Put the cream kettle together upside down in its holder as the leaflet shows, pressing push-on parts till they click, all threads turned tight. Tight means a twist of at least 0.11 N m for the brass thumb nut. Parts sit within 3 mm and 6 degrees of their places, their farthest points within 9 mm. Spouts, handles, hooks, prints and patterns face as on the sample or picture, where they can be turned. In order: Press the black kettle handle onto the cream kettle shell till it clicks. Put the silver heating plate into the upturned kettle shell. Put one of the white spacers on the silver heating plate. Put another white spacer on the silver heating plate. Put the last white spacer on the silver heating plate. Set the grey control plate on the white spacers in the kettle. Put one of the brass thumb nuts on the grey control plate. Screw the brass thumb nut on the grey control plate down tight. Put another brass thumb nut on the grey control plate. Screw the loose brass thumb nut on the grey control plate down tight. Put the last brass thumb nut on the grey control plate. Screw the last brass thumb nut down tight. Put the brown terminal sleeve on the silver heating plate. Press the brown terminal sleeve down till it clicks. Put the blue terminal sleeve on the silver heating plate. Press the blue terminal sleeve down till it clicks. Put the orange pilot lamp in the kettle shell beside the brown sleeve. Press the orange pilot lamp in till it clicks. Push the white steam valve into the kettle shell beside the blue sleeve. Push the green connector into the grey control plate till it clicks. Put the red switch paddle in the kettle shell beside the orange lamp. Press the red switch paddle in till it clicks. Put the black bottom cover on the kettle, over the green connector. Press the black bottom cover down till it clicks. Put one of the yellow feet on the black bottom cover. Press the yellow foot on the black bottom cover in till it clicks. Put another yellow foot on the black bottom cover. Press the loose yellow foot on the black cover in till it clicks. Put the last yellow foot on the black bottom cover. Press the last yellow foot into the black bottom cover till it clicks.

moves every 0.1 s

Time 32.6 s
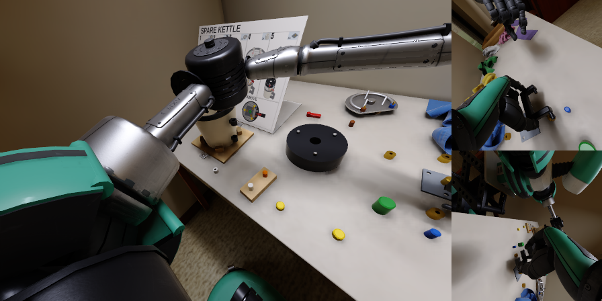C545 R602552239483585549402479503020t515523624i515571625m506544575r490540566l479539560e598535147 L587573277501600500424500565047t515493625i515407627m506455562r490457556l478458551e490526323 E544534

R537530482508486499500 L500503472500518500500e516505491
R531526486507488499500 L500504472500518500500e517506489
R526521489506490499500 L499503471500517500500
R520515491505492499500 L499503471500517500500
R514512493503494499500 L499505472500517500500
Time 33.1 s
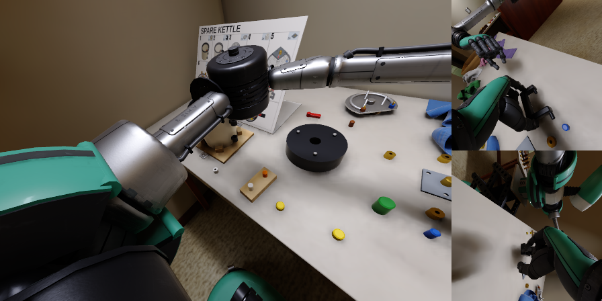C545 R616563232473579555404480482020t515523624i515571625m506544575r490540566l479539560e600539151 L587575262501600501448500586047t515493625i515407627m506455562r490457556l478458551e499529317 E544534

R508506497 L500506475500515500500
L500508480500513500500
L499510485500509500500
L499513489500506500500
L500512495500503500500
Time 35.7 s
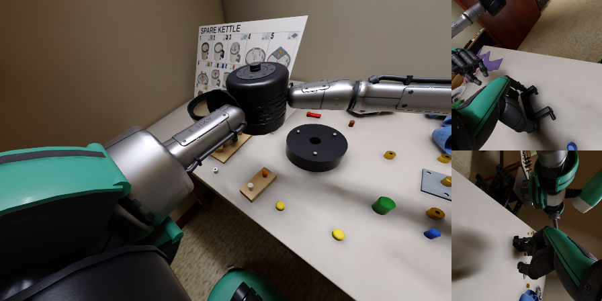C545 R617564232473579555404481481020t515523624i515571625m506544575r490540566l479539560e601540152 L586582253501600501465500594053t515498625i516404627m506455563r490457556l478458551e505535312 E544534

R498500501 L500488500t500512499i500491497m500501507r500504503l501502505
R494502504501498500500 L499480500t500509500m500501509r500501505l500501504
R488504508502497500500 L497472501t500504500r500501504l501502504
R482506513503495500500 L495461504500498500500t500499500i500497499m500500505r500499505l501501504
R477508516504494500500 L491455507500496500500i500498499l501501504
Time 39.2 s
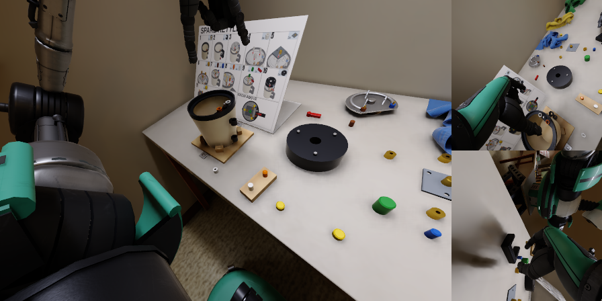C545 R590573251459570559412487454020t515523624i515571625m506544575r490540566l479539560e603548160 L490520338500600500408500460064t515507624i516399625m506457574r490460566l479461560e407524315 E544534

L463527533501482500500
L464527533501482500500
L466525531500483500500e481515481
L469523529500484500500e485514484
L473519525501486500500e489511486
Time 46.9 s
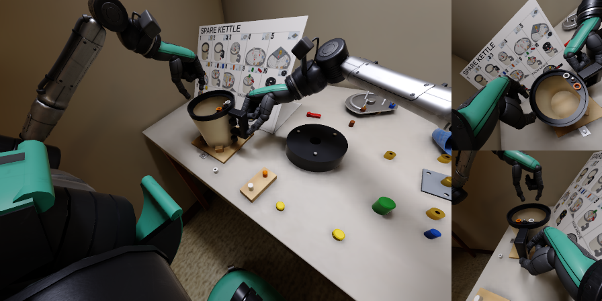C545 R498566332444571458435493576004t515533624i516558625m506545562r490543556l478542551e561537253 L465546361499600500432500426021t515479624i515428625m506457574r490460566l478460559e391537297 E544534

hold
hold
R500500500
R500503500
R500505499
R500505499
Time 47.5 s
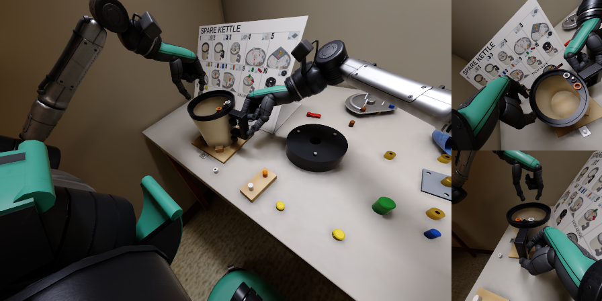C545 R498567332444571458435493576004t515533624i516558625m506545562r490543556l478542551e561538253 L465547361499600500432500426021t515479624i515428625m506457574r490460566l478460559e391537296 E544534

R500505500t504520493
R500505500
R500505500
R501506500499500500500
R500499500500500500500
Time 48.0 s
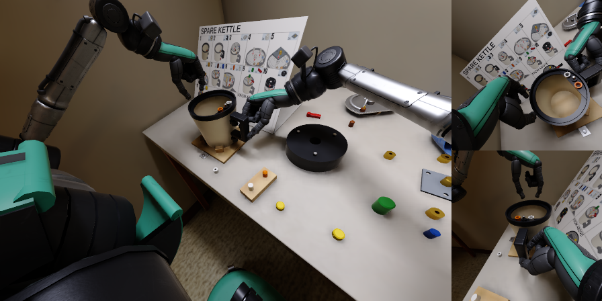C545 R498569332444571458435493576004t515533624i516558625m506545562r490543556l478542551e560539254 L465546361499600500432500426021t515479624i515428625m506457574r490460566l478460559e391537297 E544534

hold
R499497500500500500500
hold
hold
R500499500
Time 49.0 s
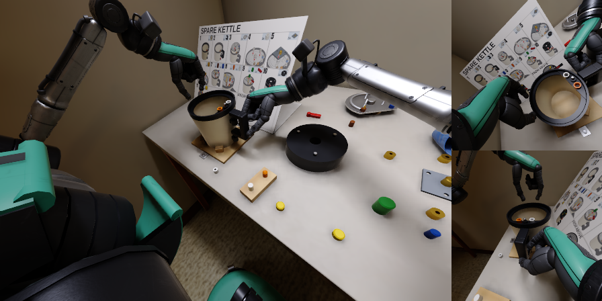C545 R498566332444571458435493576004t516533624i516558625m506545562r490543556l478542551e561538253 L465546361499600500432500426021t515479624i515428625m506457574r490460566l478460559e391537297 E544534

hold
hold
R500500500500499500500
R501501502500497499500
R502502502501497500500
R501503501501498500500
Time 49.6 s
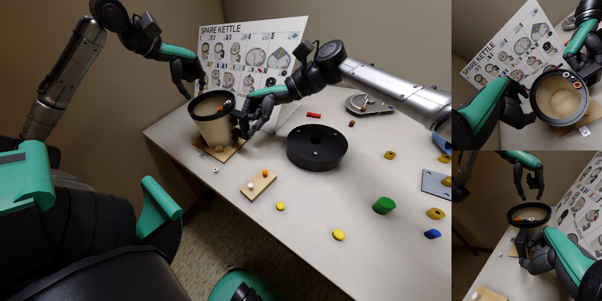C545 R499567332445572457433493574004t516533624i516558625m506545562r490543556l478542551e558538255 L465547361499600500432500426021t515479624i515428625m506457574r490460566l478460559e391537296 E544534

R501505500500499500500
R500505500
R500505500
R500505499
R500505499
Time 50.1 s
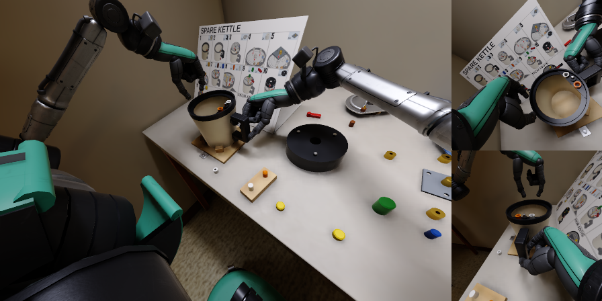C545 R499569332445571456432493573004t516533624i516558625m506545562r490543556l478542551e557539255 L465547361499600500432500426021t515479624i515428625m506457574r490460566l478460559e391537296 E544534

R500505500
R500504500t502520493
hold
R500500500
R500499500
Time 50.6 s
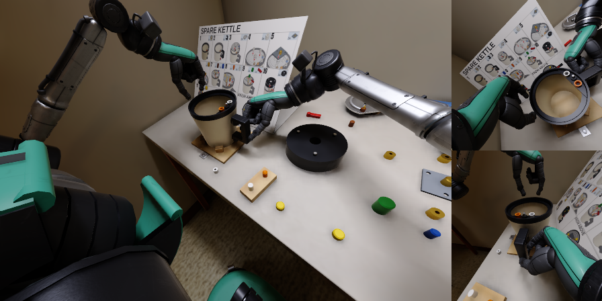C545 R499570333445571456432493573004t516533624i516558625m506545562r490543556l478542551e556540255 L465546361499600500432500426021t515479624i515428625m506457574r490460566l478460559e391537297 E544534

hold
hold
hold
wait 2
Rt504531486i506472486m500500501l501500501 L500502499500498500500
Rt506543476i509461476 L501505498500497500500
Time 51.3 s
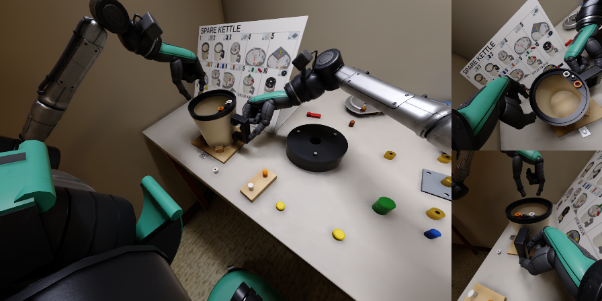C545 R499570332445571456432493573003t515533624i516558625m506545563r490543556l478542551e556539255 L465547361499600500434500425021t515479624i515428625m506457574r490460566l478460559e391537296 E544534

Rt506543475i509461475 L501507499
R501502500t506543475i509460474 L500507500
R501504500i509459473 L500506500
R501508499 L500505500
R501511500 L500507500t500501500
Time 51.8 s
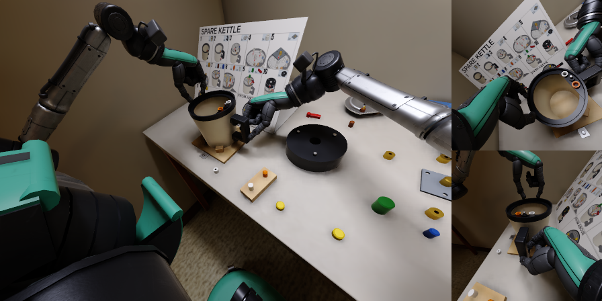C545 R499571333445571457433492574001t516536623i516560625m506545563r490543556l478542551e556540255 L465549361499600501434500425021t515478624i515428625m506457574r490460566l478460559e390538296 E544534

R502513500
R501516500 L500508501
R501518500 L500509502t501495500i500505500m500500499
R501518501 Lt502486497i502514497m500500497r500500497l501500498
L500510503499500500500t503476494i503524494
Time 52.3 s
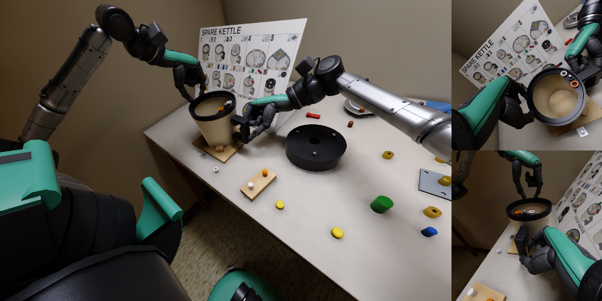C544 R499572334443571458433490574001t518537623i517561625m506545563r490543556l478542551e556541256 L465549361499600501434500425010t514472623i516437624m506457572r490460565l479460558e390538297 E544534

Lt503480495i502518495m500500497r500500497l501500497
Lt500513503i498487503m500500502r500500502l500500501
Lt499525506r500500502
Lt499529506
R500516501t503532483i505462480 Lt501528505i499490501m500500501r500500501l500500501
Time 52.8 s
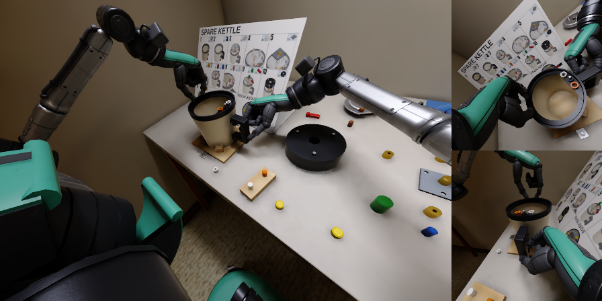C544 R499572333443570457433490573001t518538623i517561625m506545563r490543556l478542551e556541256 L466549361500600501434500425011t515470622i516432625m506457574r490460565l479460559e390538297 E544534

R500512501t500513495i501484495 L497505503t501526503i499492501
R500507501t500499500i499500500 L497503503t501524502i499492501
R500502501t500499500i500501500 L497500503t501524502i498492501
R500498500499501498500t500499500i500502500 L499497502
R500497500t500499500i500503500 L499491501t500497500
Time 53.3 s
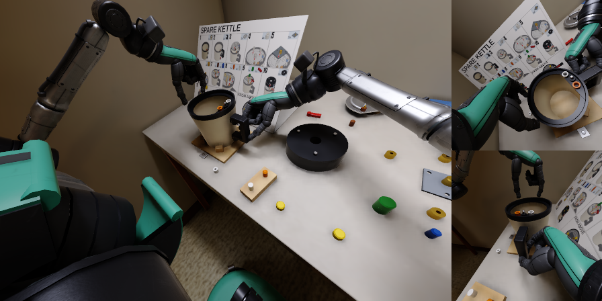C545 R499571332445571457433493574006t518534623i518563625m506545563r490543556l478542551e557540254 L465548360499600500434500425041t516496625i514424626m507457574r490460566l478461559e390537296 E544534

R500497500t500498500i500503500 L500485500t499486499i500501500
Rt500499499i500502500 L500482499t499484499i500504500
Ri500499500 L500484499i501504500
Rt499497500i499498500m500499503r500499502l500499502 L500490500
R500501500t498496501i498499500m500499506r500499503
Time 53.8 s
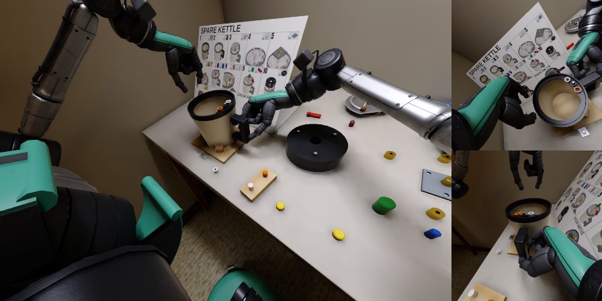C545 R499570332445571457433493574008t518532623i517564625m506544565r490543557l478541552e557540254 L465541360500600500434500425023t515479624i515427626m507457574r490460566l478461559e392536298 E544534

Rm500500506r500498506l501498505 L500499500
Rt498498501i499501500m500500503r500500504l500499504
Ri499501500m500500502r500501504l500500503
Rt499499501m500500502r500500502l500500502
Rr500500502 L500501500
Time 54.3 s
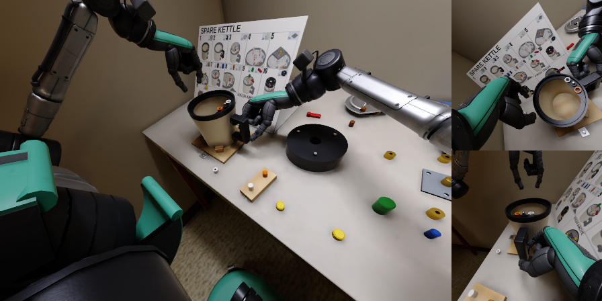C545 R499570332445571457433493574012t515528624i515565625m507544571r490542563l478540557e557540254 L465541360500600500434500425022t515479624i515427626m507457574r490460566l478461559e392536298 E544534

R500501500m500500502l500500501 L500502500
Rm500500502r500499501l500500501
Rr500499501
Rm500500502
Rr500499501
R501498500t500498500i500502500l501499501 L502497499
R503495502 L506492496500501500500
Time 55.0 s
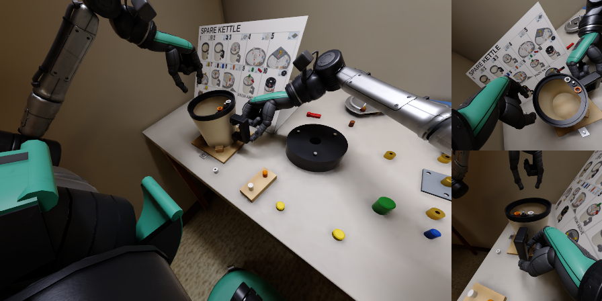C545 R499570333445571457433493574012t515528625i515566625m507544574r490540566l478540559e557540254 L465541360500600500434500425022t515479624i515427626m507457574r490460566l478461559e392536298 E544534

R507490505 L513489491500502500500
R512485506500499500500e485484505 L522491484500504500500
R516481505500501500500e494479504 L530495478500506500500
R517482502500504498500e514484496 L537497474500507500500
R519486497500508496500e537490488 L541498471500507500500
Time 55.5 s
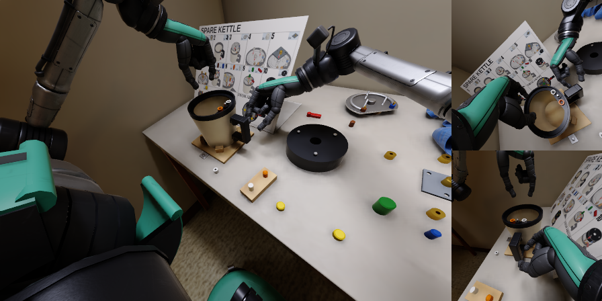C545 R505563335445572458435494575015t515526625i515567625m507544574r490540566l479539559e556533255 L478537352500600500428500430022t515479624i515427626m507457574r490460566l478461559e396533304 E544534

R525491490499511494500 L543499470500508500500
R532494485498514493500 L542499470500508500500
R535496483498516492500 L542499470500508500500
R535496482498516492500 L542499470500507500500
R535496482498516492500e537477466 L541499471500507500500
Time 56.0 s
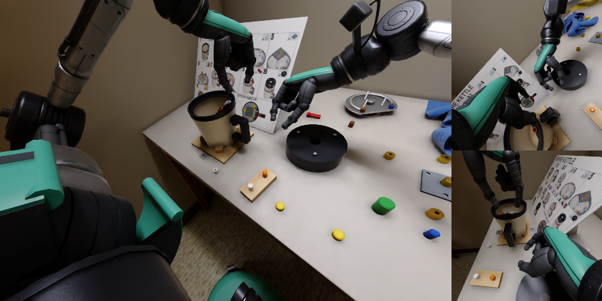C545 R521560329445578470455503589015t515526625i515567625m507544574r490540566l479539559e582527241 L500537337499600501420500441022t515479624i515427626m507457574r490460566l478461559e405527314 E544534

R536496482498516492500e530474467 L540499472499508499500e527486519
R536496482498516491500e524474468 L537499474499507499500
R536495482498516491500e519473468 L533498476500506499500
R535497482497516491500 L528500479500505500500
R536496483497516492500 L522500484500504500500
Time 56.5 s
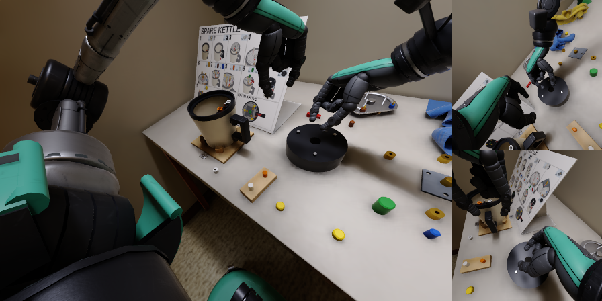C545 R540559320451585483484511598015t515526625i515567625m507544574r490540566l479539559e594513224 L519536324499600500413500450022t515479624i515427626m507457574r490460566l478461559e419520323 E544534

R535496483498516491500 L517499489500503500500
R535496483498516491500e505476473 L511500493500502499500
R535496483498516491500e502475473 L505500496
R535496484498516491500e500477475
R535496483497516491500e498478477
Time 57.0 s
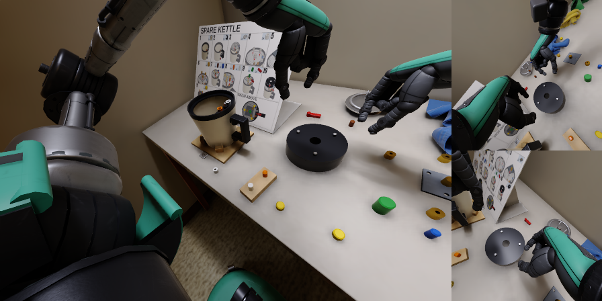C545 R559557312460592493516514598015t515526625i515567625m507544574r490540566l479539559e597501210 L524536320500600500412500453022t515479624i515427626m507457574r490460566l478461559e424519325 E544534

R535496483497516491500e497480478 L499499500
R535497483497517491500e496482480
R535497484498517491500e497487482
R536496484498516491500e500493483
R535497483497516491500e502498485
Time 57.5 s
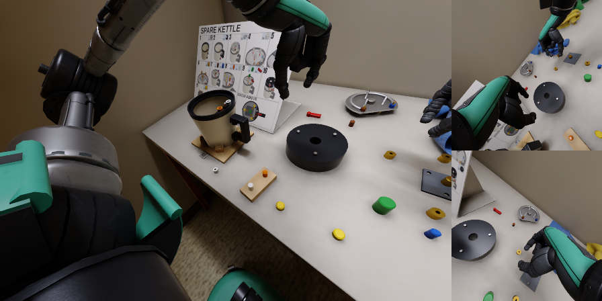C545 R578556304474596499546513588015t515526625i515567625m507544574r490540566l479539559e596494199 L524536320500600500412500453022t515479624i515427626m507457574r490460566l478461559e424519325 E544534

R535497483497516491500e504502487
R534497484497516491500e507508489
R535497484498517491500
R534498485498516492500
R531497486498515492500e503504494
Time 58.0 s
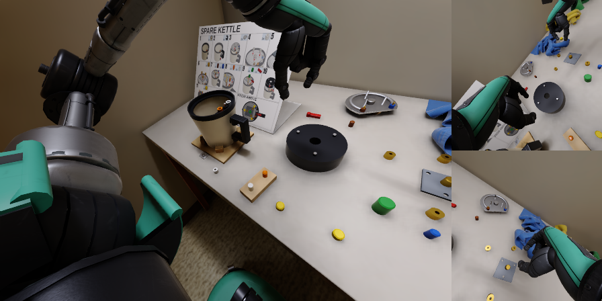C545 R597555296489599502571507570015t515526625i515567625m507544574r490540566l479539559e598495193 L524536321500600500412500453022t515479624i515427626m507457574r490460566l478461559e424519325 E544534

R528497487498513493500
R524499489498511494500
R519498491498509495500
R513498494499507496500
R509499496499504497500
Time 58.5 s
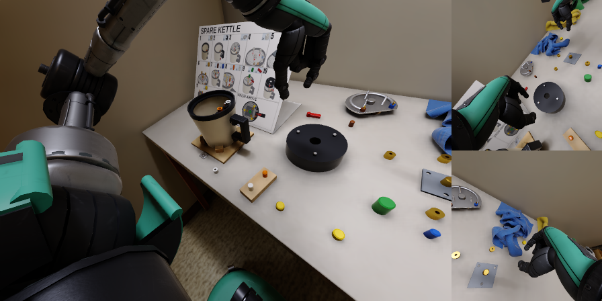C545 R609553291499600500583501555015t515526625i515567625m507544574r490540566l479539559e599496192 L524536321500600500412500453022t515479624i515427626m507457574r490460566l478461559e424519325 E544534

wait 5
R499499500 L500499500
hold
hold
hold
R500498500 L499498500
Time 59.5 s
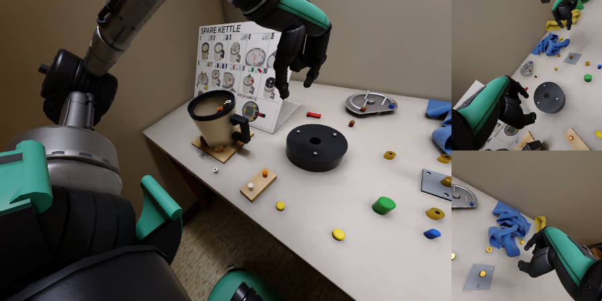C545 R610553290500600499584500554015t515526625i515567625m507544574r490540566l479539559e599496192 L524536321500600500412500453022t515479624i515427626m507457574r490460566l478461559e424519325 E544534

R500493499e504505499 L499493499e502498500
R499486499501501500500e506506498 L499486499e503495500
R499479498e506503498 L499480498e503490500
R499476498e503497499 L499476498501500500500e502485498
R499472499500500499500e501494500 L499472499e503482498
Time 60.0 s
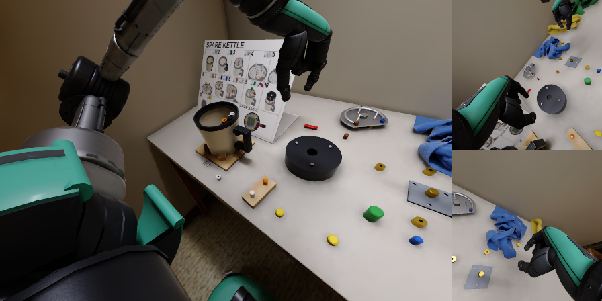C543 R613553293500600500585500553015t515526625i515567625m507544574r490540566l479539559e603506194 L527536323500600501411501454022t515479624i515427626m507457574r490460566l478461559e429524329 E544534

R500476500e500493501 L499476499e503483498
R500477500e498490500 L500478500500500500500e501482496
R500479500e497486499 L501479500e499480496
R499479500e497486500 L500478500e500481496
R500479500e497486500 L500478500e500481496
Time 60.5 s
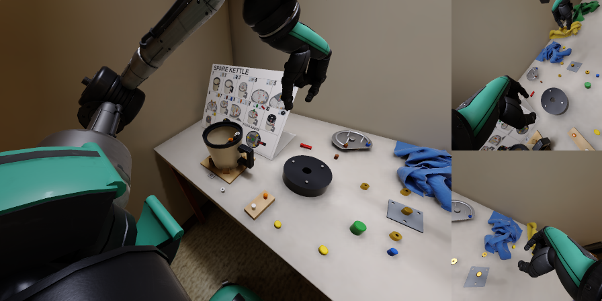C541 R618555297501600500585499552015t515526625i515567625m507544574r490540566l479539559e607515198 L532538328500600501411501454022t515479624i515427626m507457574r490460566l478461559e435529333 E544534

R500478500e496485499 L500478500e500480496
R500477500e496485500 L500477500e500479496
R500478500e496486500 L500477500e501480496
R500479500e496486501 L500477500e501480496
R500479500e496486501 L501478500e501480496
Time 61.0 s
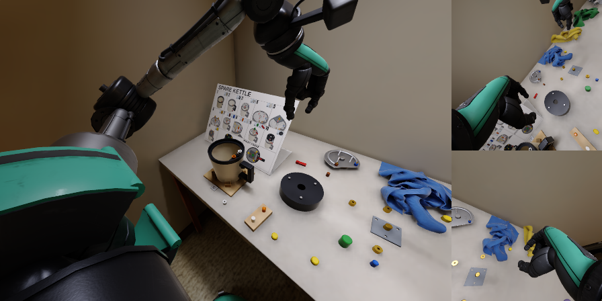C538 R622558301501600500585499552015t515526625i515567625m507544574r490540566l479539559e609522203 L537541333500600501411501455022t515479624i515427626m507457574r490460566l478461559e440533336 E544534

R501478500e496487501 L501478500e501481497
R501480500e496488501 L500479500e502483497
R500480500e496490502 L500479500e503484497
R500478501e496490503 L501477501e503483497
R500480500500500501500e496491503 L501480501499500500500e503483497
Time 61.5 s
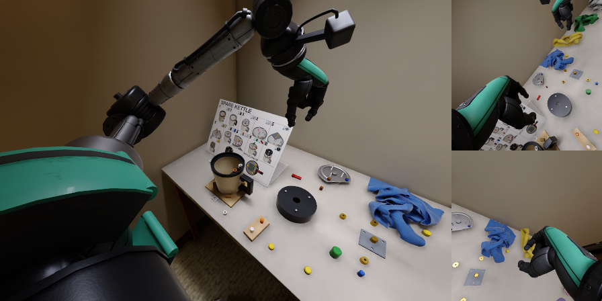C537 R626561305500600500586499552015t515526625i515567625m507544574r490540566l479539559e610529207 L541543337500600501411501455022t515479624i515427626m507457574r490460566l478461559e445537338 E544534

R500485500e496493503 L500485500e501486497
R500491500499500500500e497500503 L500491500e502493498
Re498507504 Le503499499
hold
hold
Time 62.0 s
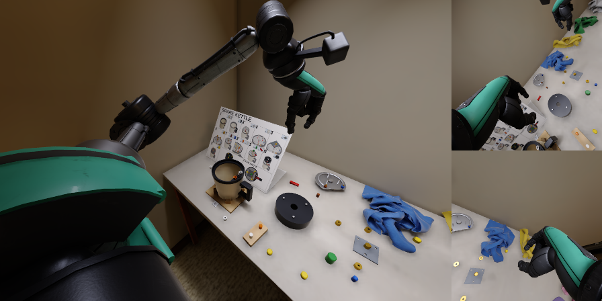C536 R628564306500600499586500552015t515526625i515567625m507544574r490540566l479539559e610536210 L542547338500600500411500455022t515479624i515427626m507457574r490460566l478461559e447540339 E544534

hold
R500498500
hold
L500498500 B500502506
B501507519
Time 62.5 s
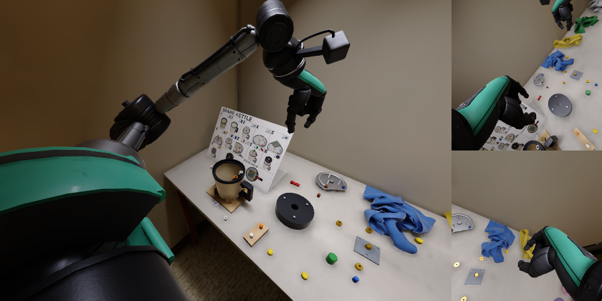C536 R628564306500600500586500552015t515526625i515567625m507544574r490540566l479539559e610536209 L542546338500600500411500455022t515479624i515427626m507457574r490460566l478461559e448540339 E544534

B503512534
L497500503500500500500 B504517547
B504521558
B504524568
B504526574
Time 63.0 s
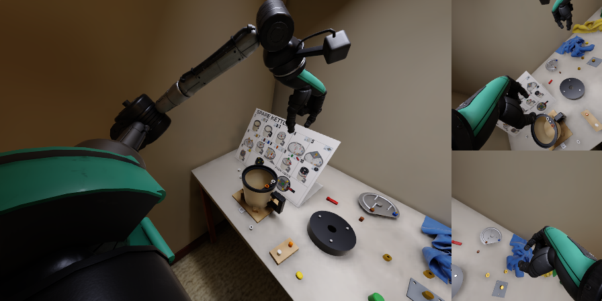C536 R628564306500600499586500552015t515526625i515567625m507544574r490540566l479539559e610536205 L542546338500600501411500455022t515479624i515427626m507457574r490460566l478461559e451540339 E544534

B504527577
B504528577
R499499499 B504527575
B504524568
B504520559
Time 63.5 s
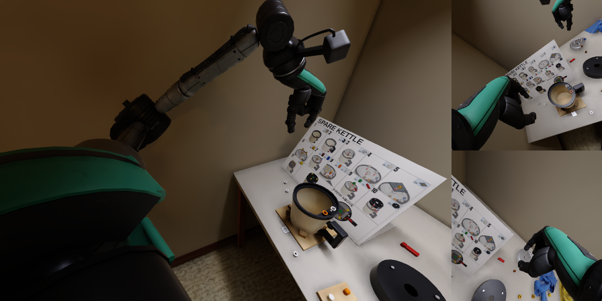C536 R628564306500600499586500552015t515526625i515567625m507544574r490540566l479539559e611536206 L542546338500600500411500455022t515479624i515427626m507457574r490460566l478461559e451540338 E544534

B504517548
B503512535
B501507520
hold
hold
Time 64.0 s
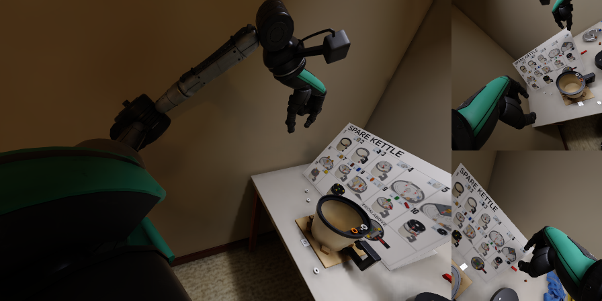C536 R628564306500600499586500552015t515526625i515567625m507544574r490540566l479539559e611536209 L542546338500600500411500455022t515479624i515427626m507457574r490460566l478461559e448540338 E544534

hold
hold
hold
hold
hold
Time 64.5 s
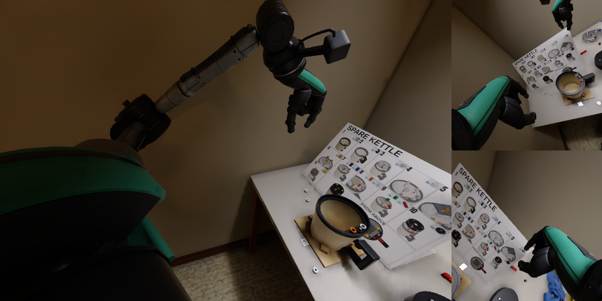C536 R628564306500600499586500552015t515526625i515567625m507544574r490540566l479539559e611536209 L542546338500600500411500455022t515479624i515427626m507457574r490460566l478461559e448540338 E544534

hold
hold
E495501
E476504
E447509
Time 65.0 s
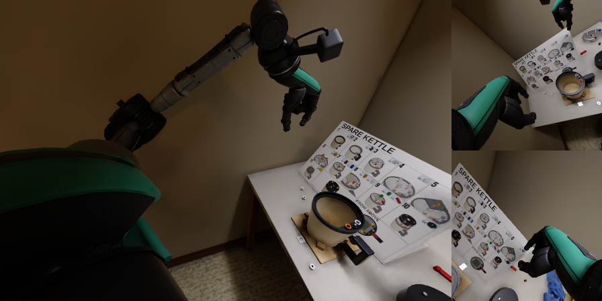C536 R624563312500600500583500556015t515526625i515567625m507544574r490540566l479539559e611535215 L537546340500600501413500451022t515479624i515427626m507457574r490460566l478461559e443540336 E541535

E413516
E382522
E358526
E344529
E341529
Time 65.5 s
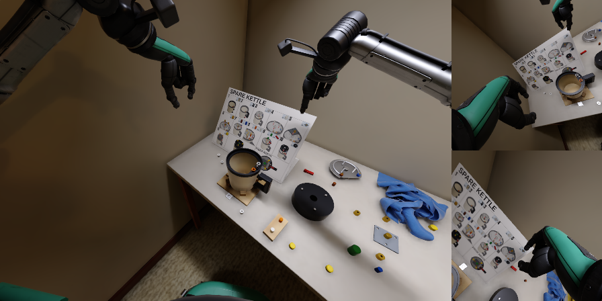C544 R548561372500600500532500595015t515526625i515567625m507544574r490540566l479539559e596533286 L462543341500600500460500408022t515479624i515427626m507457574r490460566l478461559e389537281 E504541

E349528
E368524
E396519
E431513
hold
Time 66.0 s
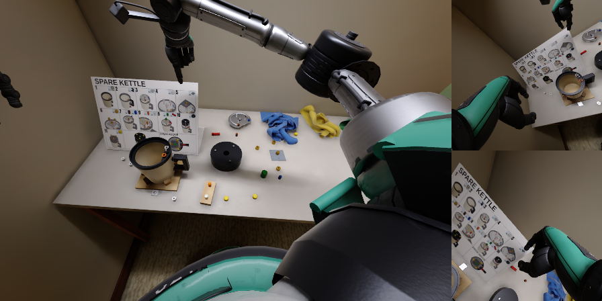C550 R460559376500600500474500597015t515526625i515567625m507544574r490540566l479539559e547531332 L405541302499600500519500402022t515479624i515427626m507457574r490460566l478461559e379535211 E470548

hold
hold
hold
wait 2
R501499501
R507497506t500494500i500506500
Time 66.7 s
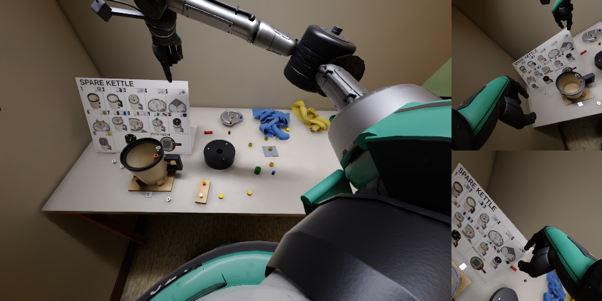C550 R455558375500600500471500596015t515526625i515567625m507544574r490540566l479539559e544531334 L403541299499600500522500402022t515479624i515427626m507457574r490460566l478461559e379535208 E468548

R514495512500501500500t500492500i500508500
R523493519i500507500
R529493524500501500500
R536495530500502500500
R541497533500502500500
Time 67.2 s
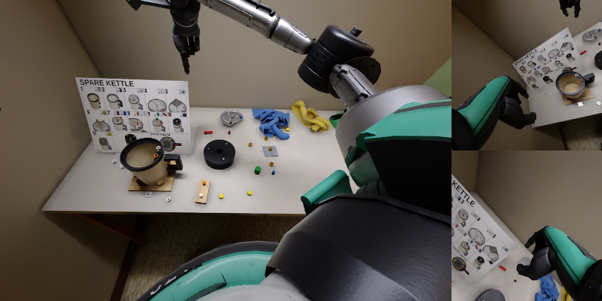C550 R469556387500600500473500596027t515518625i515575625m507544574r490540566l479539559e552531334 L403541299499600500522500402022t515479624i515427626m507457574r490460566l478461559e379535208 E468548

R543499535500502500500e526499496
R543504534500502500500
R540513532500502500500
R536525529500502500500
R528537523
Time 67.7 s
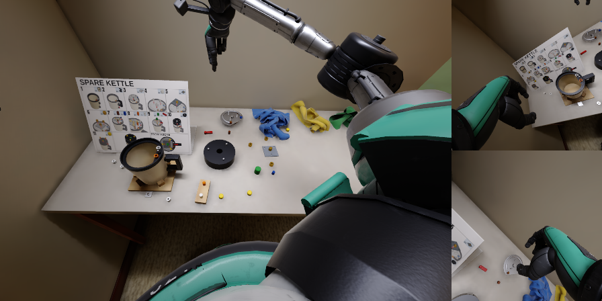C550 R489563404500600499476501597027t515518625i515575625m507544574r490540566l479539559e563533332 L403541299499600500522500402022t515479624i515427626m507457574r490460566l478461559e379535208 E468548

R522545518501501500500
R518549514501501500500
R518550513e510512496
R517551513500501500500
R517550514
